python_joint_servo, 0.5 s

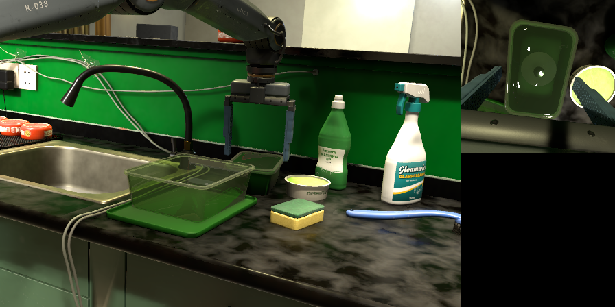R joints -38 66 38 1 73 -21, 691 510 932, 2 4 -100, 85 -52 0, 128. Torso joints 655. Camera 258 -625 1180, 30 93 -20, 95 -30 6
arm.servo_j([-0.657, 1.151, 0.667, 0.017, 1.281, -0.370])
arm.gripper.move(0.128)
torso.move(0.655)

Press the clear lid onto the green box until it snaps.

arm.servo_j([-0.657, 1.151, 0.668, 0.017, 1.280, -0.370])
arm.gripper.move(0.076)
